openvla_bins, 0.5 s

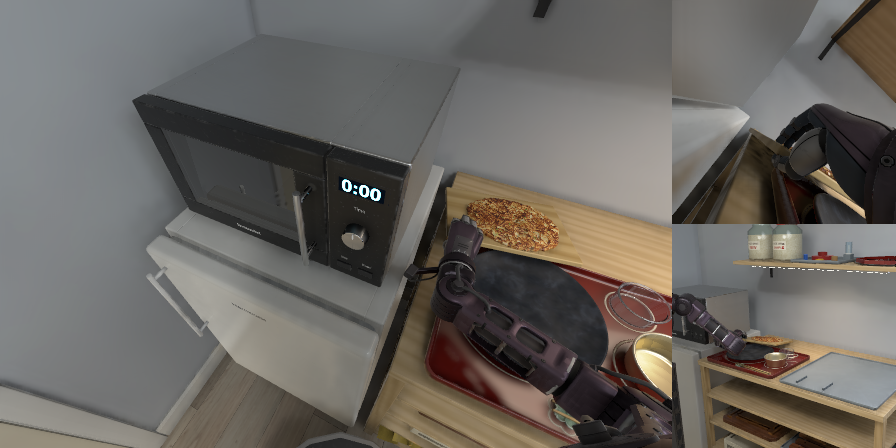R 262 20 673, 25 -8 97, 31 -94 -15, 13, tips 11 27 102, 17 51 104, 3 55 104, -10 54 101, -23 52 92. Base. Head -10 48. Camera 1383, 0 -66 -75

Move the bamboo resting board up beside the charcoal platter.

128 133 123 127 132 129 0 128 128 128 128 128 128 128 128 128 128 128 128 128 128 128 128 128 128 128 128
